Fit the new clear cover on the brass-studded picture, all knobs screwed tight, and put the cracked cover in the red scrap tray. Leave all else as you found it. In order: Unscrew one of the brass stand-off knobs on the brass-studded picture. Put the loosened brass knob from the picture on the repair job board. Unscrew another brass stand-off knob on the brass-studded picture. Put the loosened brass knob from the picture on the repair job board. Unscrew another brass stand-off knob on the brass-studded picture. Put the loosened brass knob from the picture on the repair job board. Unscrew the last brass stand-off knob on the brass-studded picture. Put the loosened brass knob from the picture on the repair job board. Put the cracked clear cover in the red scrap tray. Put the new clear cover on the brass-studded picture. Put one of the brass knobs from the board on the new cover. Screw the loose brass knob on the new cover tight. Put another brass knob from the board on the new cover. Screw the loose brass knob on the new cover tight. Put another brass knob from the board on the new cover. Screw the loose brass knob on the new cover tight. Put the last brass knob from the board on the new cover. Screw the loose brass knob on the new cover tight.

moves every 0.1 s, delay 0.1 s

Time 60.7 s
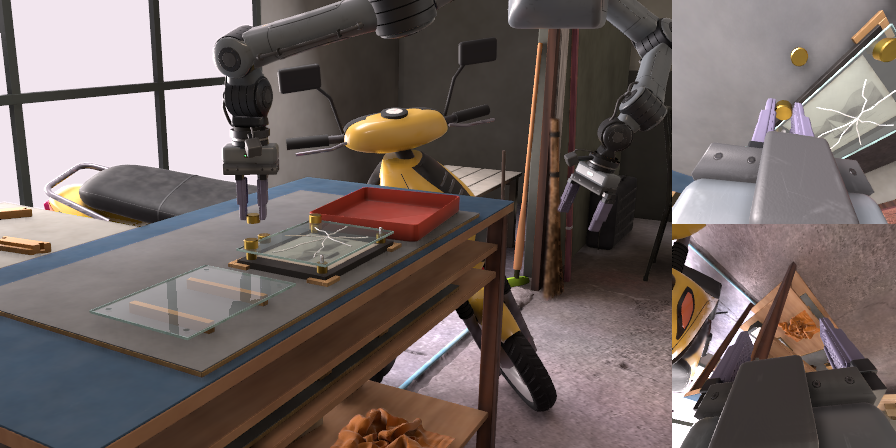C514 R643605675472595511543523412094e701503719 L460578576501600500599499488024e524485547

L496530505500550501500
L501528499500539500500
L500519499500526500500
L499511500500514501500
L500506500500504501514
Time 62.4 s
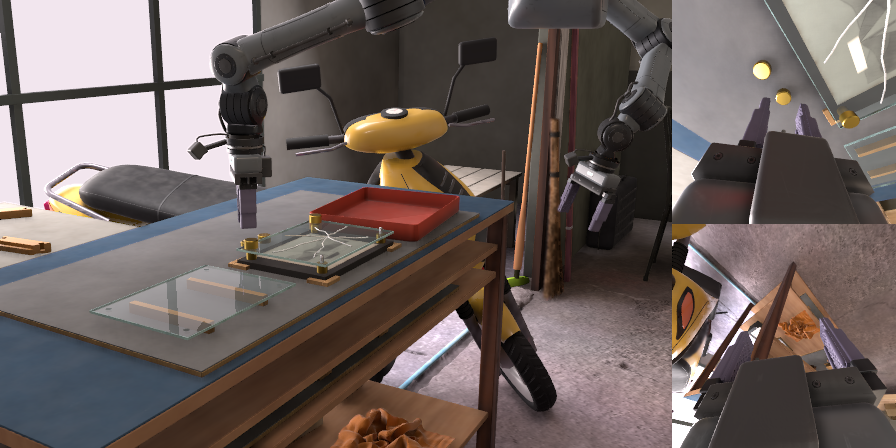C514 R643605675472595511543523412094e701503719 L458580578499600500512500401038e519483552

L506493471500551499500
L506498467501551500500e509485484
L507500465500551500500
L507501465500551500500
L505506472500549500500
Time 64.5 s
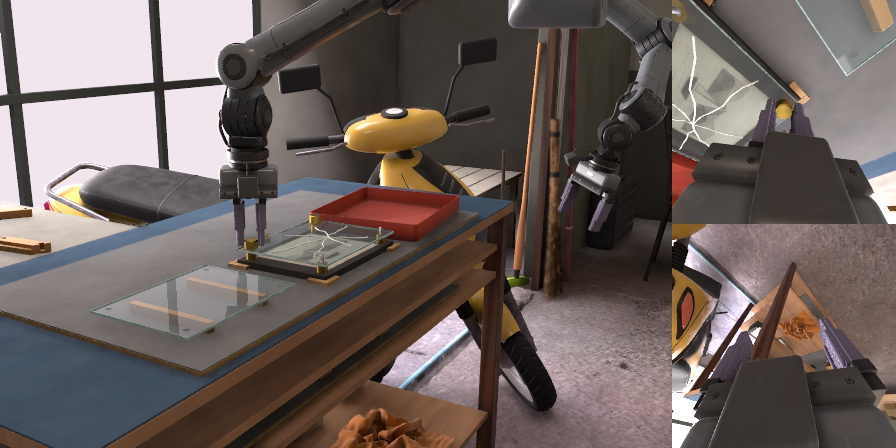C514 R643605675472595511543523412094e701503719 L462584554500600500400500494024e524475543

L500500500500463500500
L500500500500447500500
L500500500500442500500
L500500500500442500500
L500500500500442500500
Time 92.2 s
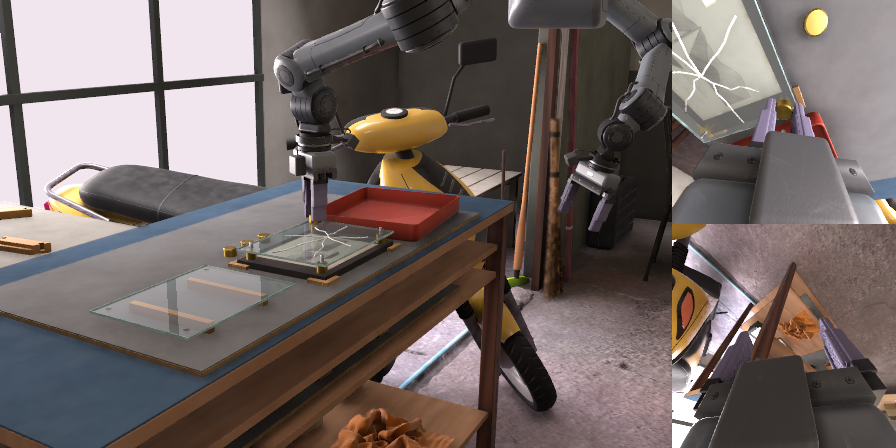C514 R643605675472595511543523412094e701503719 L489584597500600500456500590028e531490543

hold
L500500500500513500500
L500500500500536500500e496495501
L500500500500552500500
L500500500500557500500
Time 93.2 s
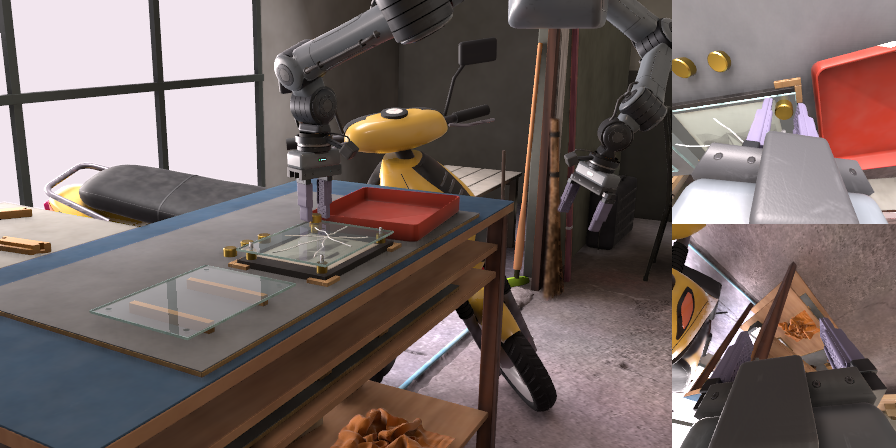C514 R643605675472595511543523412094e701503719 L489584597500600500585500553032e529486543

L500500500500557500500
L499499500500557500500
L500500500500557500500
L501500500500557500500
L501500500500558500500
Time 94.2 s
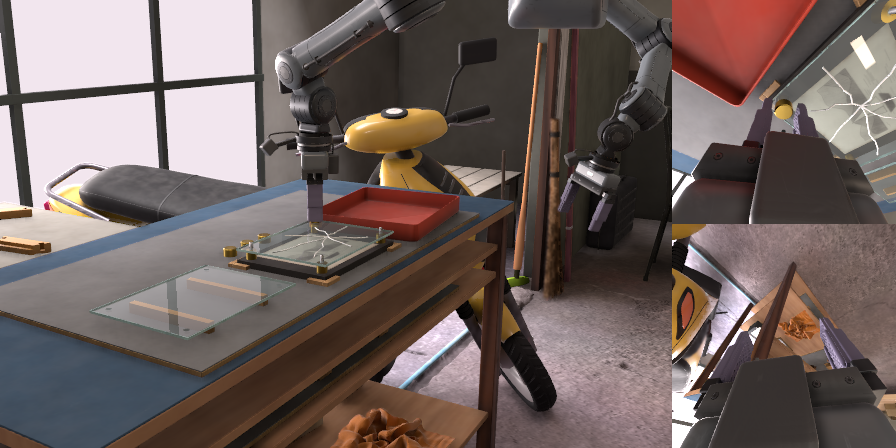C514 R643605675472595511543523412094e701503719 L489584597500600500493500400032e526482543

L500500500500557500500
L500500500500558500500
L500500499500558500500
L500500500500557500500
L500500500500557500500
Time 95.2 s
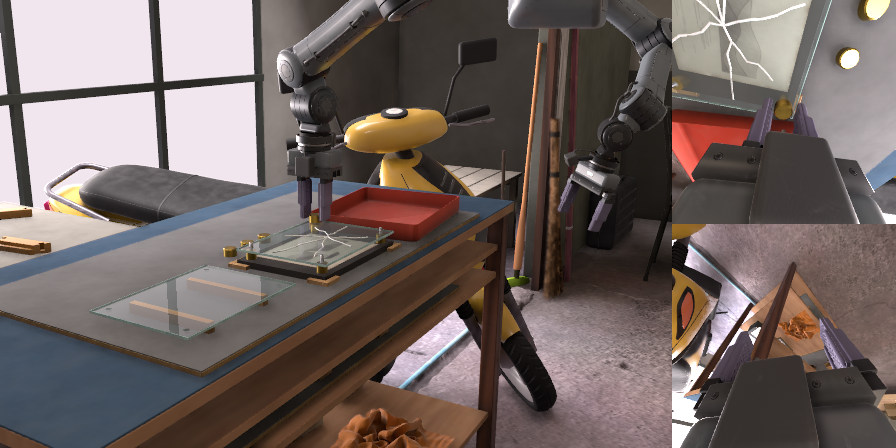C514 R643605675472595511543523412094e701503719 L489584597500600500414500552032e524478544

hold
hold
hold
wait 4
L500500500500476500500e499498500
L500500500500451500500
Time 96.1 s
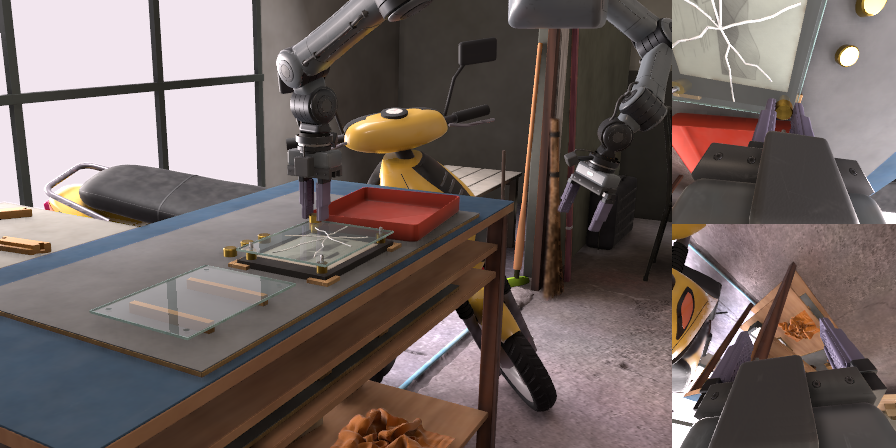C514 R643605675472595511543523412094e701503719 L489584597500600500415500552024e524478544

L500500500500443500500
L500500500500443500500
L500500500500443500500
L499500500500443500500
L499500500500443500500
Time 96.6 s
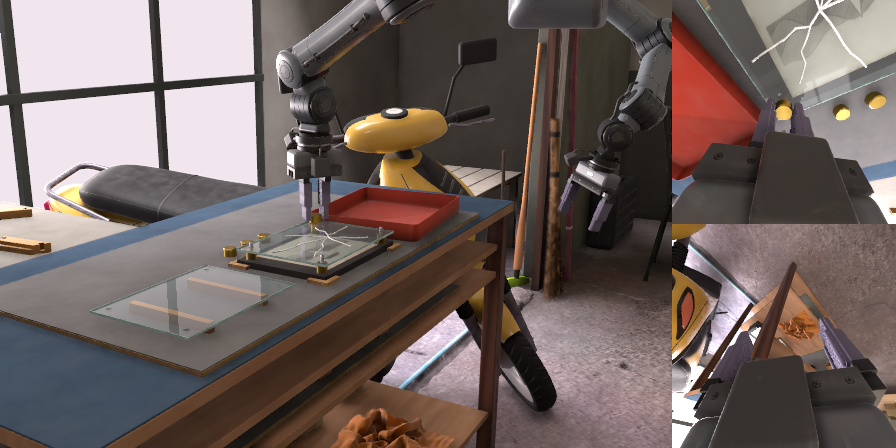C514 R643605675472595511543523412094e701503719 L489584597500600500411500455024e525479544

L499500500500442500500
L499500500500442500500
L500500500500443500500
L500500500500443500500e501501500
L499500500500442500500
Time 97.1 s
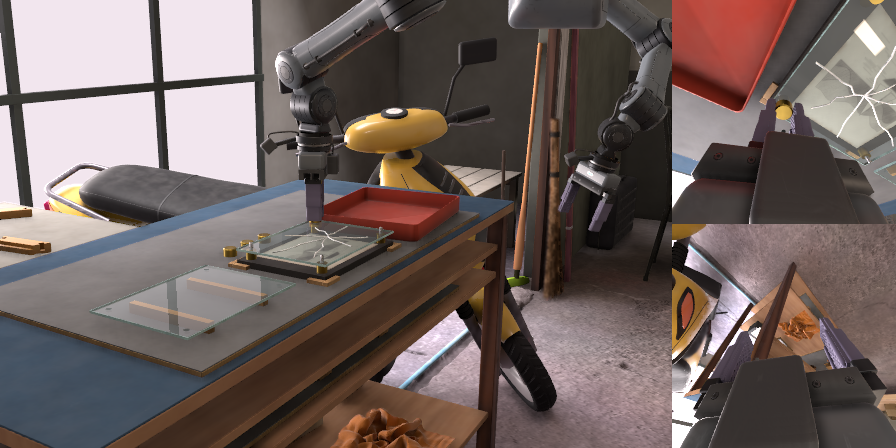C514 R643605675472595511543523412094e701503719 L489584597500600500500500400024e526482543

L499500500500442500500
L499500500500443500500
L500500500499443500500
L500500500499442500500
L500500500500443500500
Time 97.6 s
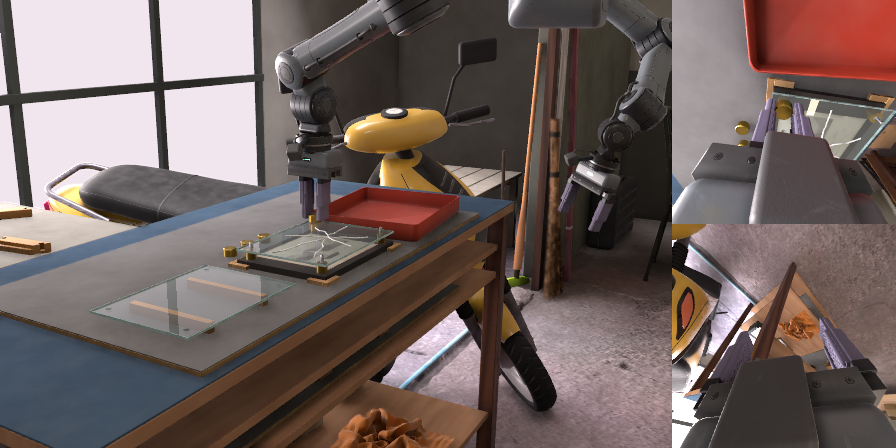C514 R643605675472595511543523412094e701503719 L489583597500600500589500455024e527484543

L500500500500443500500
L500500500500442500500e501502500
L500500500500442500500
L500500500500443500500
L500500500500443500500
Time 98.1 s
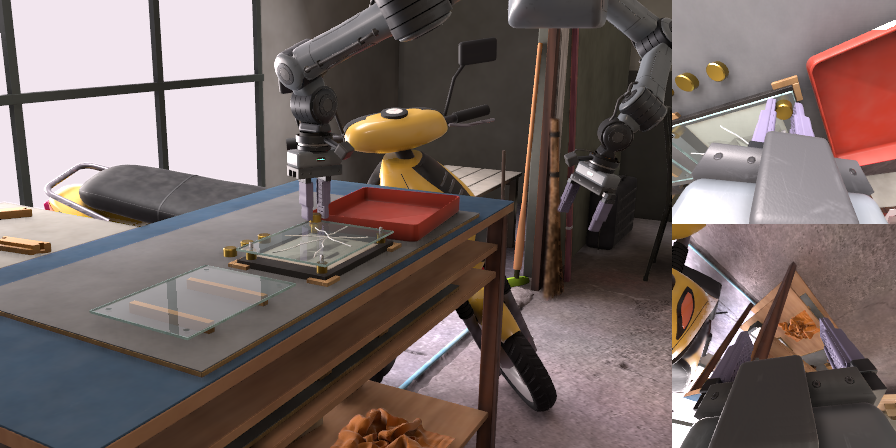C514 R643605675472595511543523412094e701503719 L489583597500600500580500559024e528486543

L500500500500443500500
L500500500500443500500
L500500500500442500500
L500500500500446500510e501502500
L500500500500467500508
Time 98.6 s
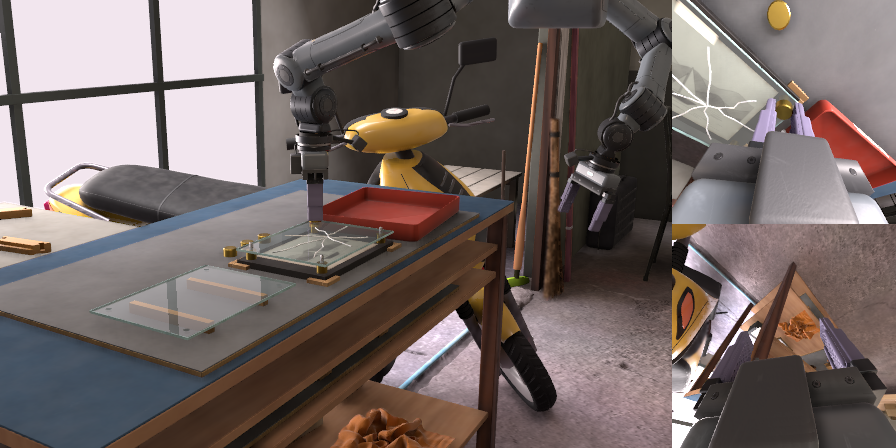C514 R643605675472595511543523412094e701503719 L489583597500600500484500599024e530489543

L500500500500489500500
hold
hold
hold
L500500500500504500500
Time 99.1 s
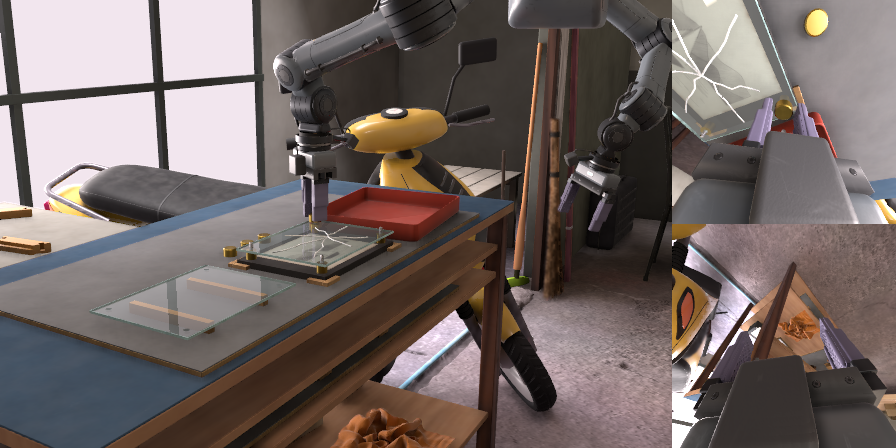C514 R643605675472595511543523412094e701503719 L489583597500600500455500590032e530489543

L500500500500525500500
L500500500500546500500
L500499500500555500500
L500500500500557500500
L500500500500558500500
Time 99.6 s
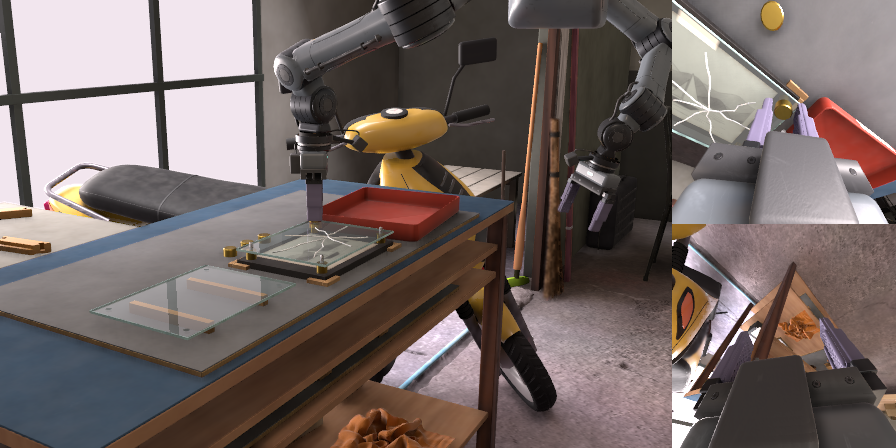C514 R643605675472595511543523412094e701503719 L489583597500600500512500599032e530488543

L500500499500558500500
L500500500500557500500
L500500500500557500500
L500500500500557500500e496493500
L500500500500557500500
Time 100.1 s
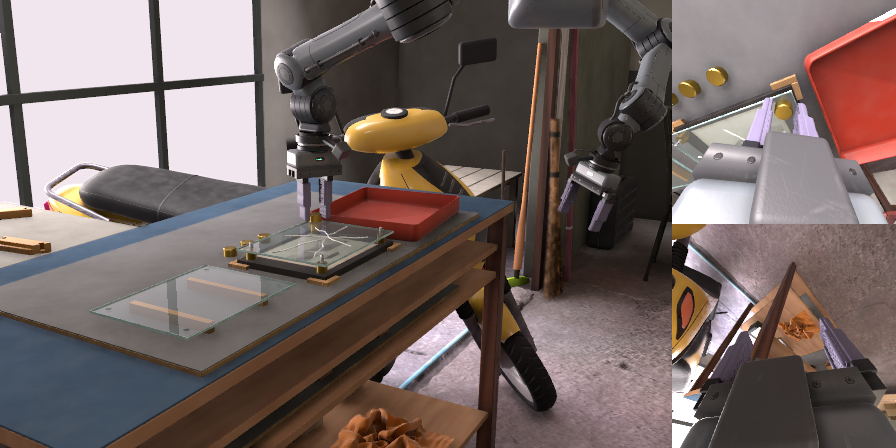C514 R643605675472595511543523412094e701503719 L489583597500600500594500534032e528486543

L499499500500557500500
L500500500500558500500
L500500500500558500500
L500500500500557500500
L500500500500557500500
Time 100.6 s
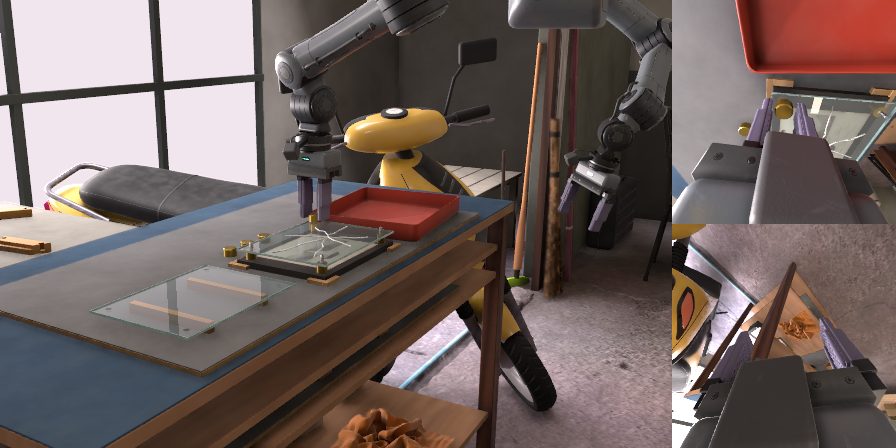C514 R643605675472595511543523412094e701503719 L488583597500600500573500431032e527483543

L500500500500557500500
L500500500500558500500e496493501
L500500500500558500500
L500500500500557500500
L501500500500557500500
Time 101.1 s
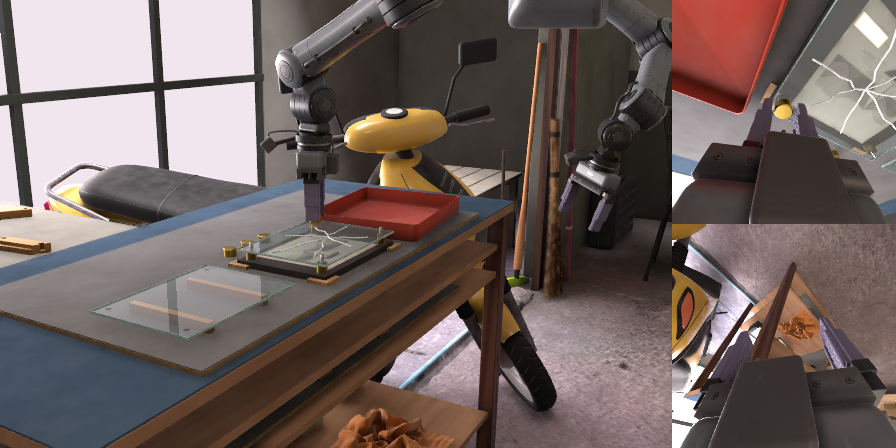C514 R643605675472595511543523412094e701503719 L488583597500600500472500404032e525480543

L500499500500557500500
L500500500500557499500
L500500500500558499500
L500500500500557500500
L500500500500557500500
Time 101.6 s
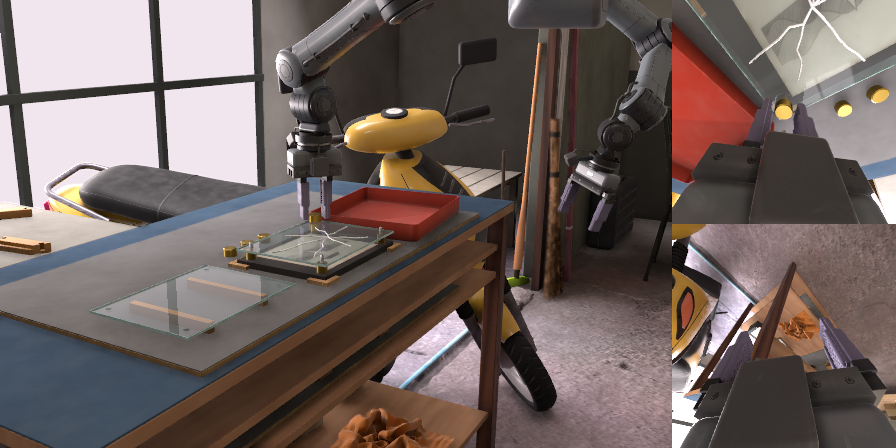C514 R643605675472595511543523412094e701503719 L489583597500600500402500482032e524479544

L499500500500554500468
L500500500501533500500
L500500500500511500500
hold
hold
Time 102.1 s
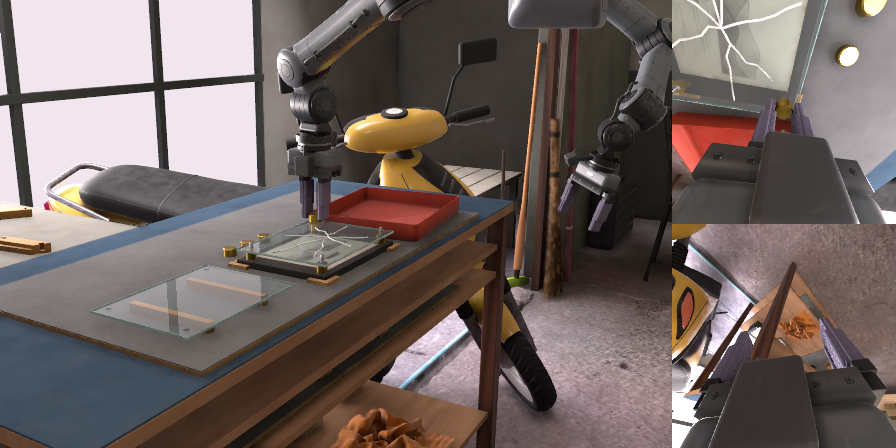C514 R643605675472595511543523412094e701503719 L489583597500600500415500552024e524477544

hold
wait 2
L500500500500475500500
L500500500500451500500e500500500
L500500500500443500500
L500500500500443500500
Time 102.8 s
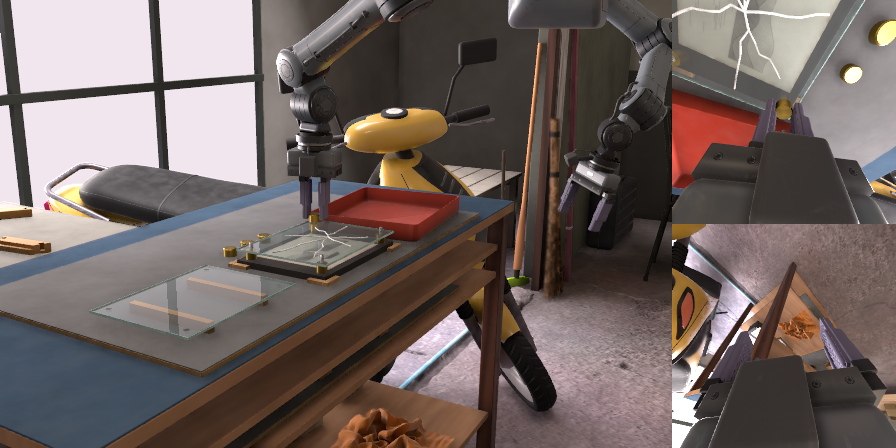C514 R643605675472595511543523412094e701503719 L489583597500600500402500518023e524478544

L500500500500443500500
L500500500500443500500
L500500500500443500500
L500500500500442500500
L500500500500442500500
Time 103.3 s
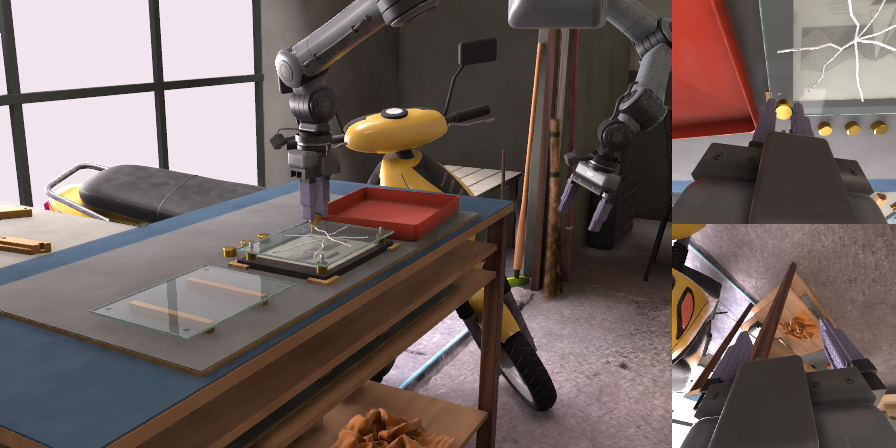C514 R643605675472595511543523412094e701503719 L489583597500600500439500421023e525480543

L500500500500443500500
L500500500500443500500
L500500500500443500500e501502500
L500500500500442500500
L500500500499442500500
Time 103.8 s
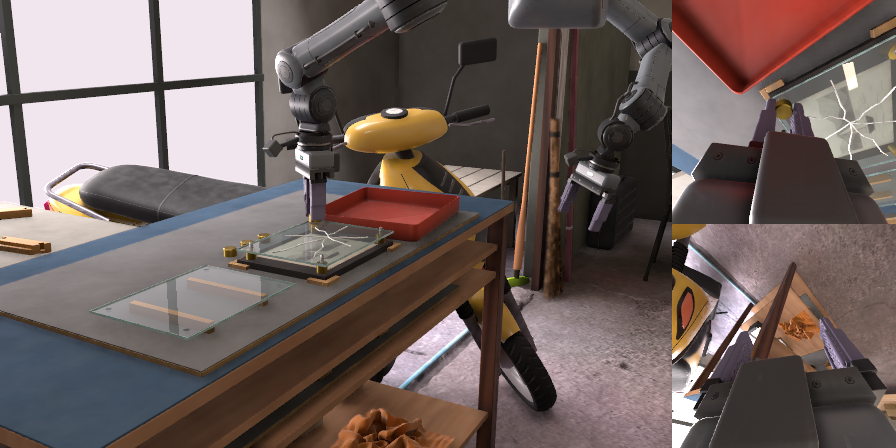C514 R643605675472595511543523412094e701503719 L489583597500600500543500410023e526482543

L500500500499443500500
L500500500500443500500
L500500500500443500500
L500500500500443500500
L500500500500442500500e501502500
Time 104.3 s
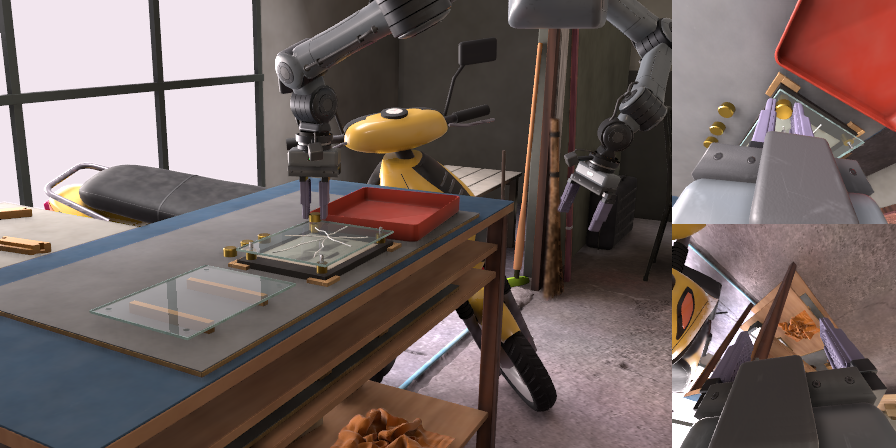C514 R643605675472595511543523412094e701503719 L489583597500600500600500497023e528485543

L500500500500443500500
L500500500500443500500
L500500500500443500500
L500500500500443500500
L500500500500442500500
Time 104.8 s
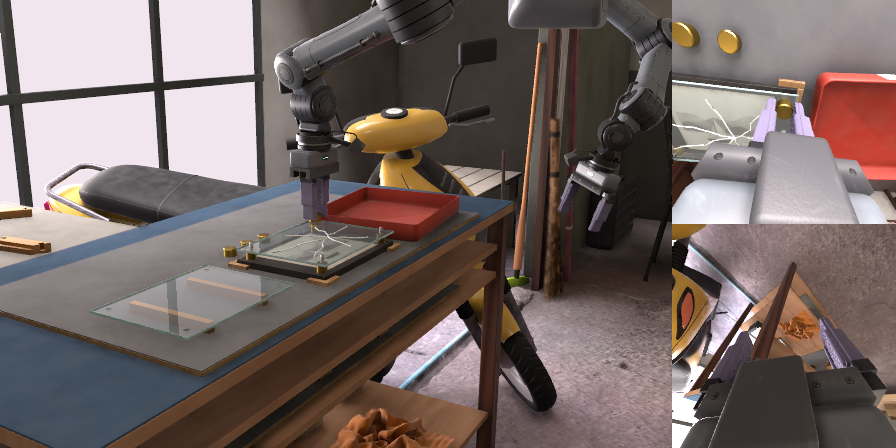C514 R643605675472595511543523412094e701503719 L489583597500600500548500588023e529487543

L500500500500442500500
L500500500500447500510e501502500
L500500500500467500509
hold
hold
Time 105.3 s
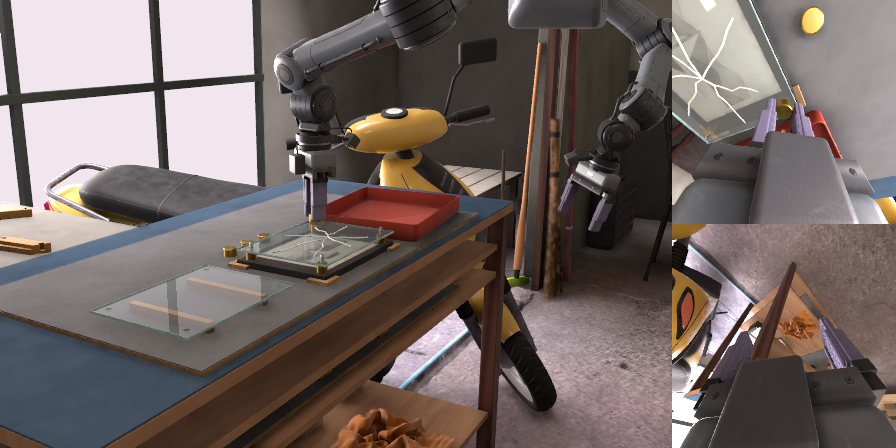C514 R643605675472595511543523412094e701503719 L489583597500600500457500590024e530489543

L500500500500504500500
L499500500500523500500
L499500500500543500500
L500500500500552500500
L501500500500554500500
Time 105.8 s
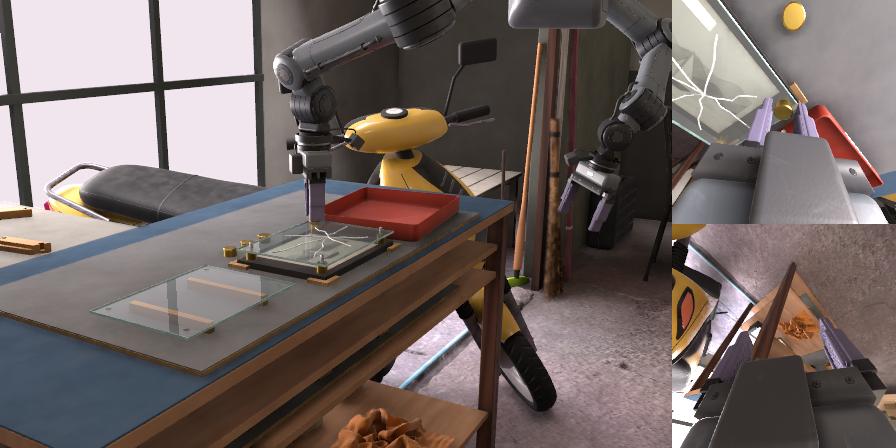C514 R643605675472595511543523412094e701503719 L488583597500600500489500599032e530488543

L500500500500554500500
L499500500500554500500
L500500499500554500500
L500500500500550500468e497494500
L500500500500531500500
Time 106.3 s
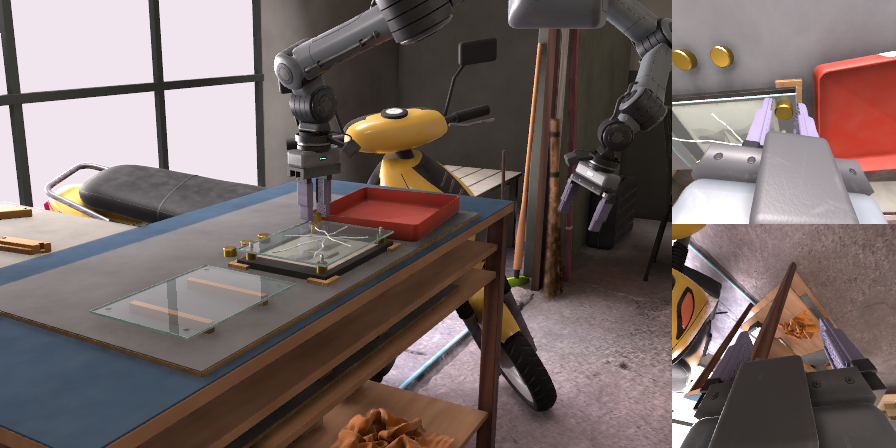C514 R643605675472595511543523412094e701503719 L488583597500600500580500560032e529486543

hold
L501500500
hold
hold
hold
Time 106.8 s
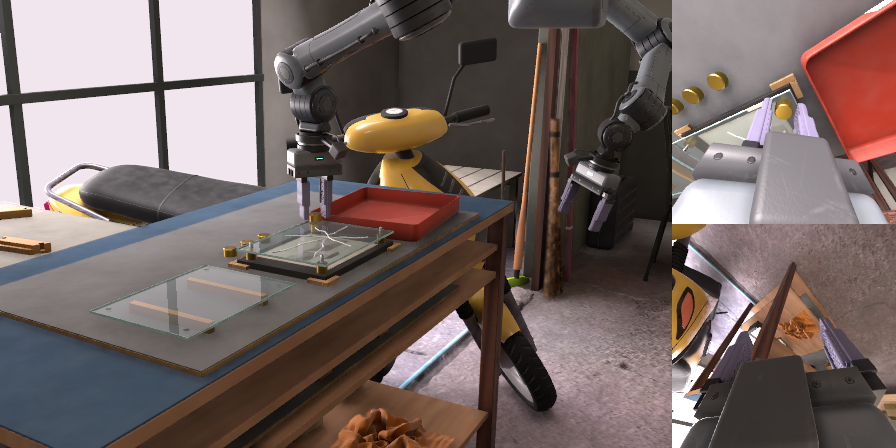C514 R643605675472595511543523412094e701503719 L489583597500600500593500537032e528485543

hold
hold
hold
L500500500500477500500
L500500500500454500500
L500500500500447500500
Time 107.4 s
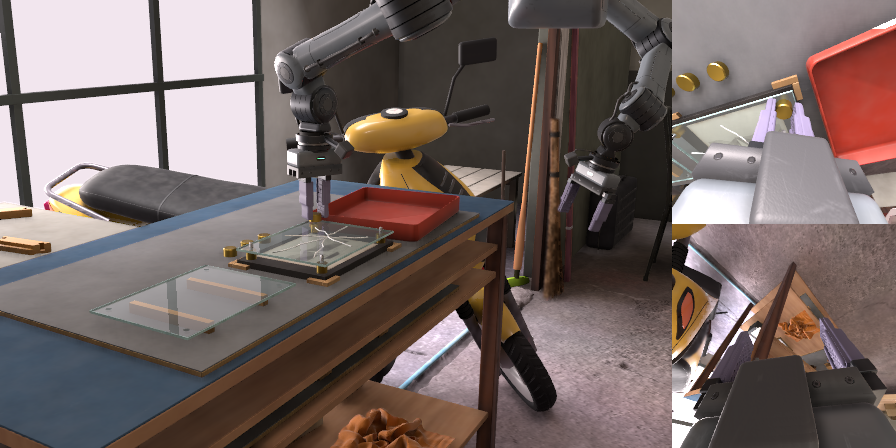C514 R643605675472595511543523412094e701503719 L489583597500600500581500558023e528485543

L500500500500447500500
L500500500500447500500
L500500500500446500500e501502500
L499500500500446500500
L499500500500450500500
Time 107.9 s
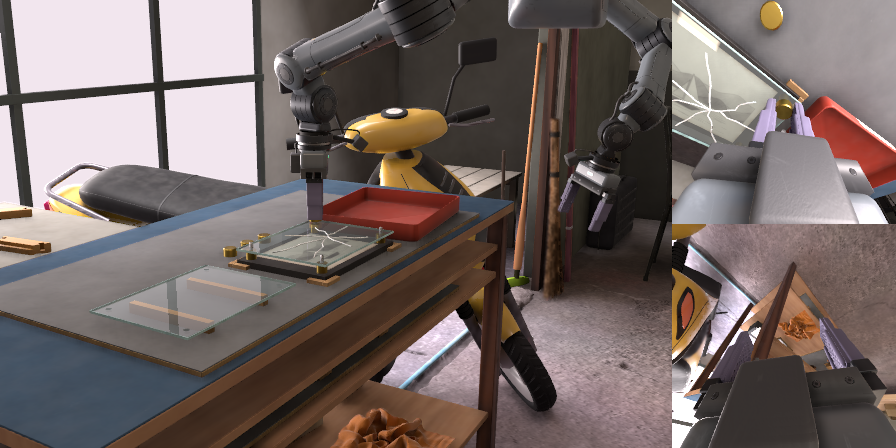C514 R643605675472595511543523412094e701503719 L489583597500600500492500600023e530488543

L500498500500469500500
L500496500
L500496500500499500500
hold
L500500500500500500500
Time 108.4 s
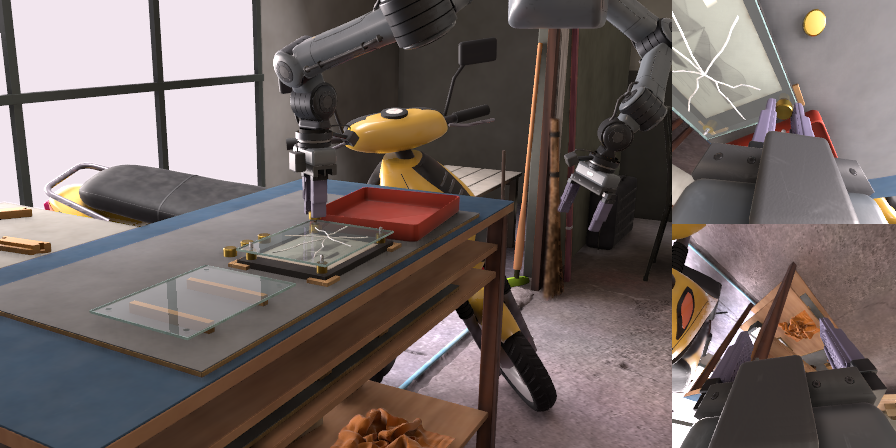C514 R643605675472595511543523412094e701503719 L489582597500600500456500590023e530488543

hold
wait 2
L500496500
L500492500500502500500
L499490500500510500500
L497491500500520500500
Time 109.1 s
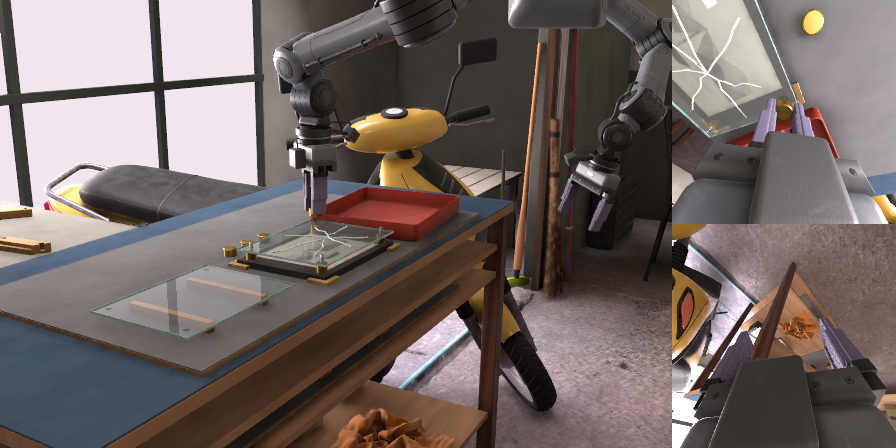C514 R643605675472595511543523412094e701503719 L489580597500600500459500591023e530488542

L491494501500533500500
L484497503500544500500e489495508
L479498504500550500500e485492511
L477499503500552500500e486495512
L477500503500552500500e487498513
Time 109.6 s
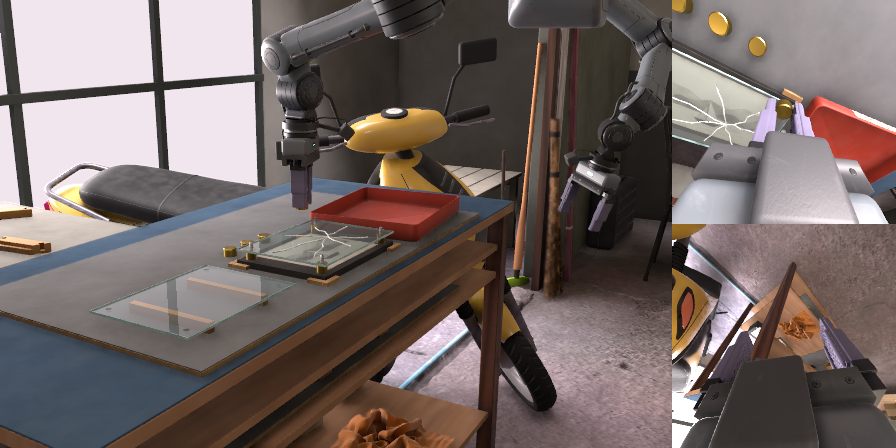C514 R643605675472595511543523412094e701503719 L481577598500600500533500594023e526485545

L478501504500552500500
L481503504500553500500
L486508502500553500500
L493515501500552501500
L498520500500552501500
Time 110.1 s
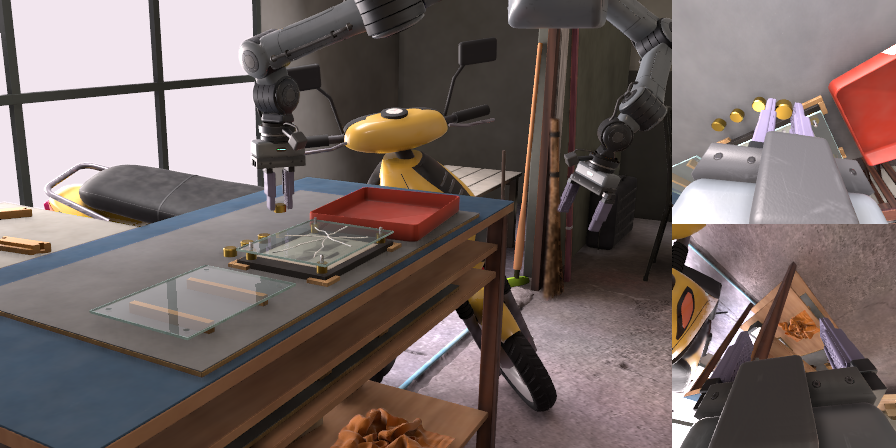C514 R643605675472595511543523412094e701503719 L471580600501600500597499523023e520485552

L500522500500551500500
L500520500500546500500
L500515500500535500500
L500510500500524500500
L500506500500512500500
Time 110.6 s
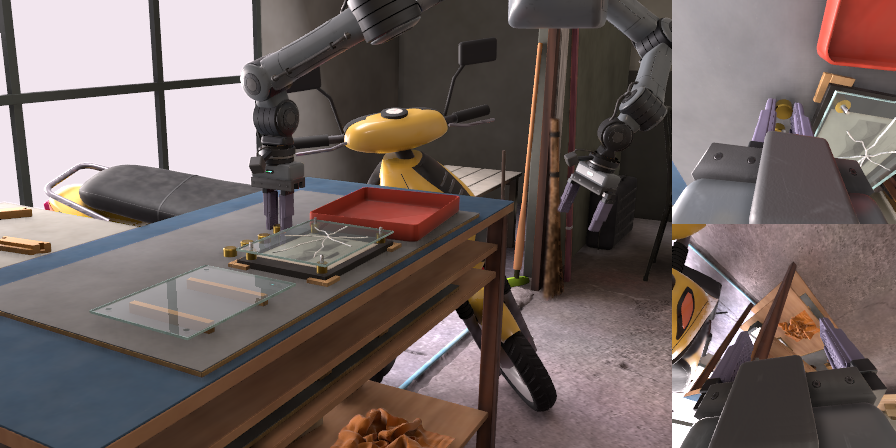C514 R643605675472595511543523412094e701503719 L471590600501600500583499445023e518487556

L499503500500504501515
hold
hold
hold
hold
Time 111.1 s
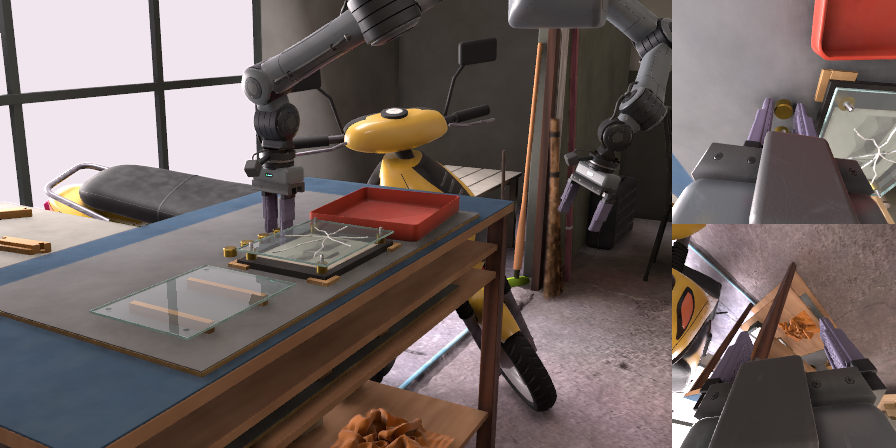C514 R643605675472595511543523412094e701503719 L471592600500600500579500439037e518487556

hold
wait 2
L500489500
L501475499501499500495
L501465497505495503500
L503464496511491506487
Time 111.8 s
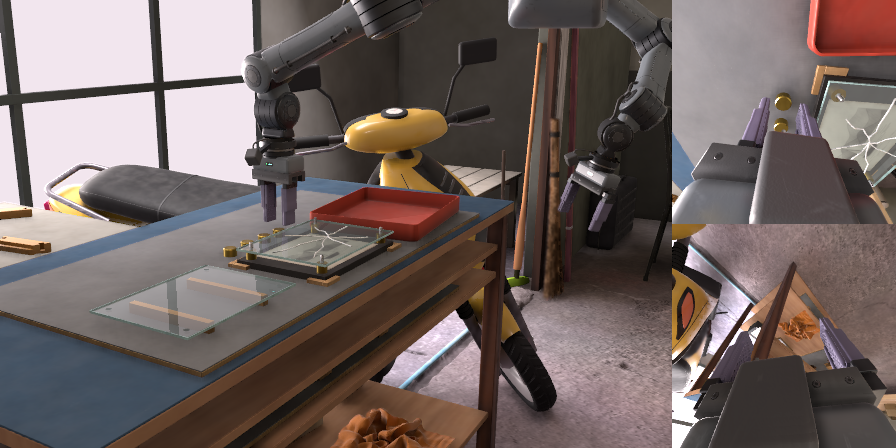C514 R643605675472595511543523412094e701503719 L471584600499600501580502440038e519485554

L506476493517487509500
L506489491522484511491
L507496491525483510500
L507497491525484510495
L508497489524487510500
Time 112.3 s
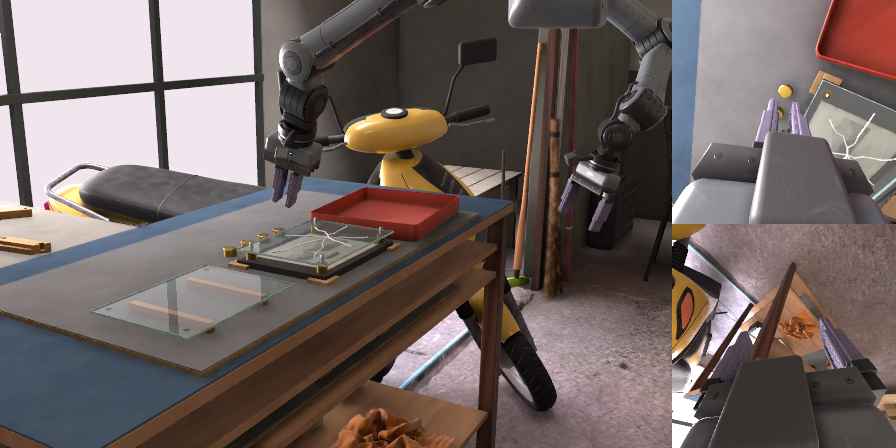C514 R643605675473595511543523412094e701503719 L474575596477591534590533471013e536473532

L511498487523489510497
L512498484521492511500
L514498482518494512500
L518498478514496515500
L523498475511498517500
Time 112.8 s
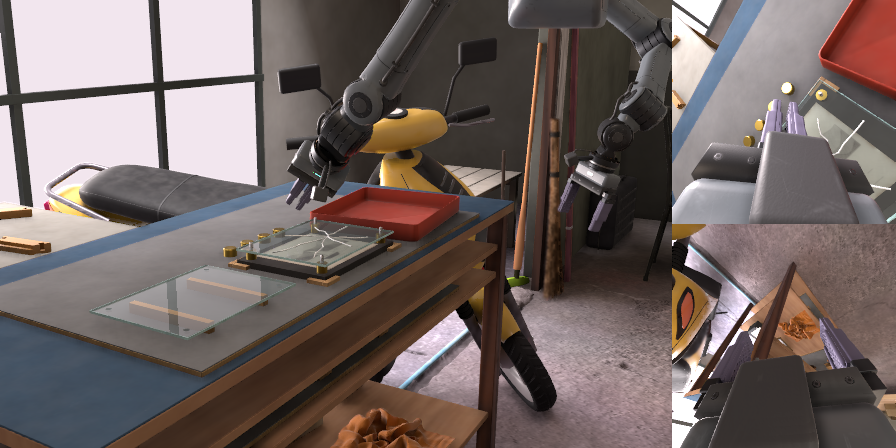C514 R643605675473595511543523412094e701503719 L480573587454566559583556502010e547464523

L528497470506499519500
L532496466500499521500
L536495462493500521500
L538494460487500521500
L535496463485499520500
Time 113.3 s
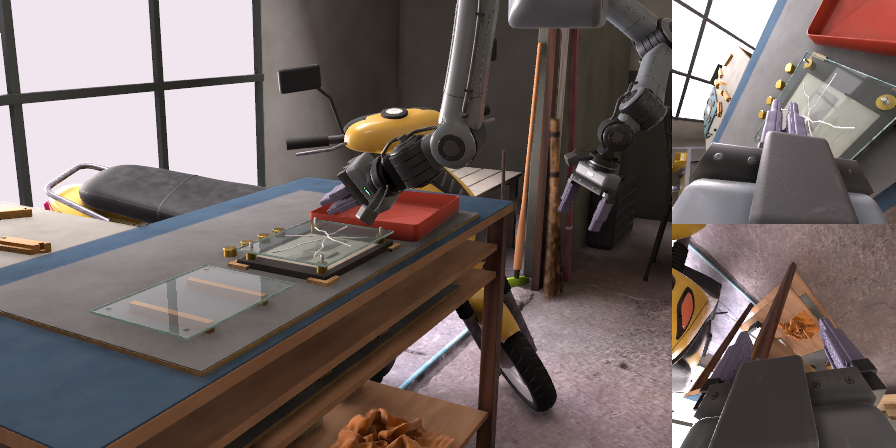C514 R643605675473595511543523412094e701503719 L497570569433545560558582503010e551465522

L531501469486499518500
L524506477489499516500
L516510484493499514500
L510511491498499512500e515535504
L506511496501500510500e523531502
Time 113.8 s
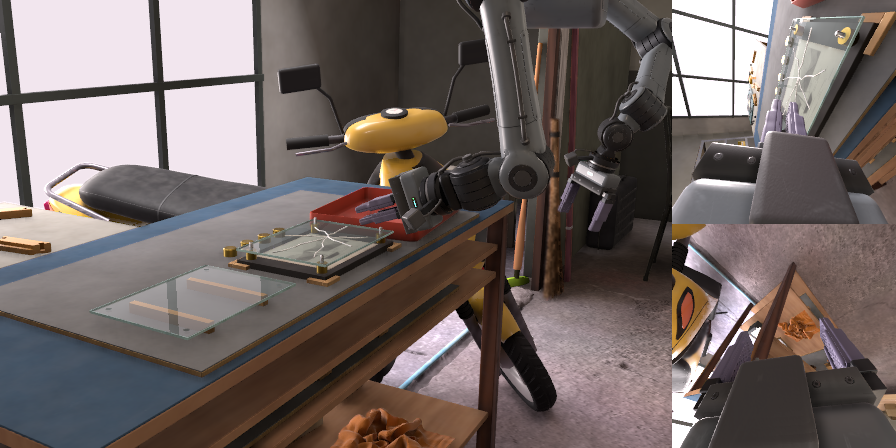C514 R643605675473595511543523412094e701503719 L510572555420533551530594486010e555476522

L505514496502499509500e531533503
L503519497505499512500e544547511
L501523498507499515500e554563524
L501522498507499514500e551566536
L501518498506499511500e539559545
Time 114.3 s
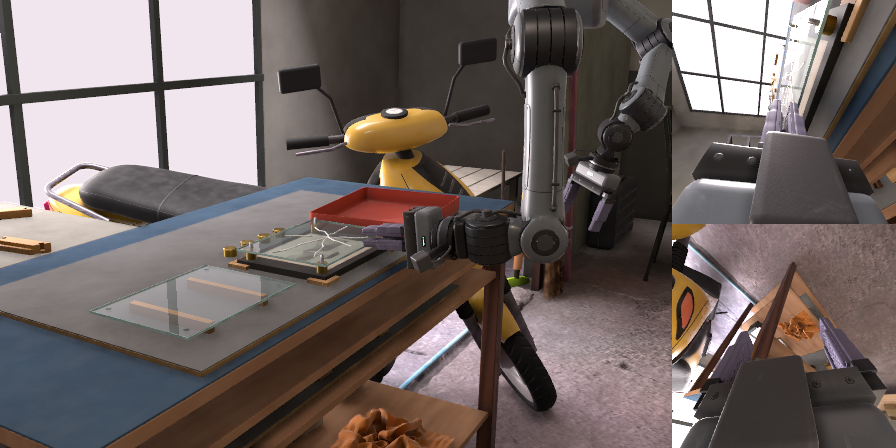C514 R643605675473595511543523412094e701503719 L512582554415509552508600496010e576500528

L501512498503499506500e521536532
L501505499e506512512
hold
hold
hold
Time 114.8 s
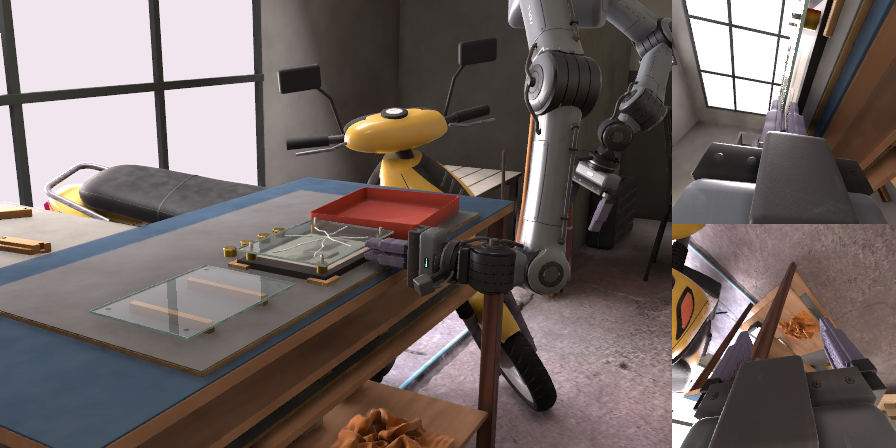C514 R643605674472595511543523412094e701503719 L512586553414500552500600500010e587517540

hold
L494500503
L488500506e498497496
L486500508e500496496
L489500507e500496496
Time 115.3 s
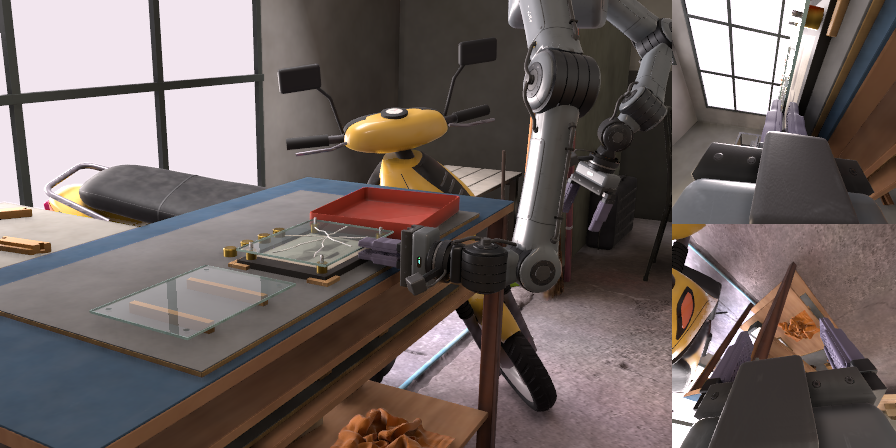C514 R643605675472595511543523412094e701503719 L509586555414500552500600500010e586516540

L494500504
L498500501
hold
L500500500500500500490
hold
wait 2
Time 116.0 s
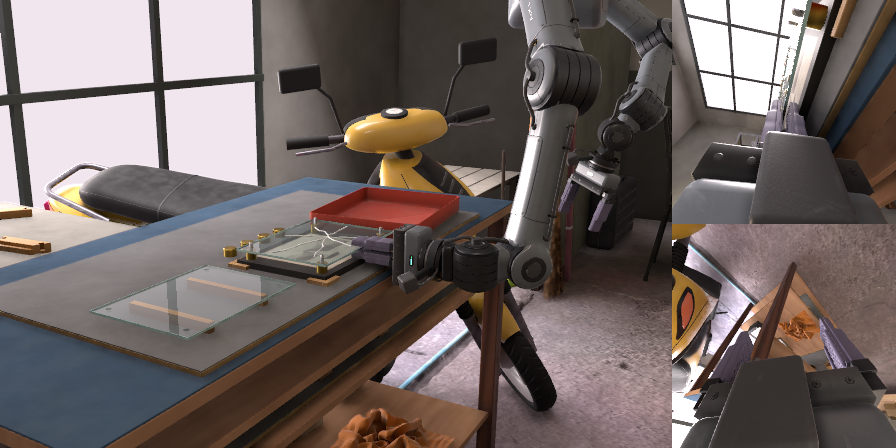C514 R643605675472595511543523412094e701503719 L507586556414500552500600500010e586515539

hold
hold
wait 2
L500496500
L500491500
L500487499e504485487
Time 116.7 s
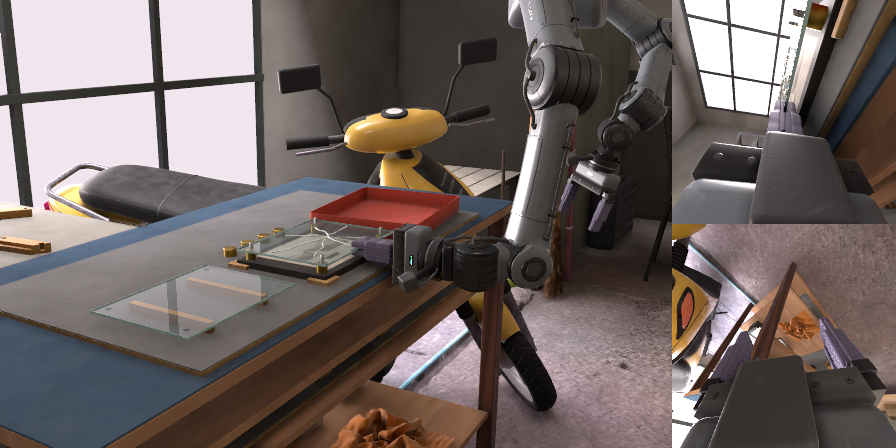C514 R643605675472595511543523413094e701503719 L507585557414500552500600500003e586514538

L500485501e507484487
L502485508500500500500e505481485
L505486515499500499500
L510487526498500497500
L514487536498499495500
